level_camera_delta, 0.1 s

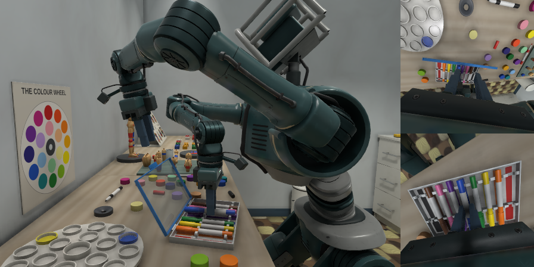R 32 293 675, 3 100 0, -21 1 -98, 11. L -141 109 704, 22 97 13, 20 -18 96, 33. Base. Camera 331, 0 13 99, 100 -1 0

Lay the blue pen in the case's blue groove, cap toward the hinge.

R500510499500500499489 L500500500
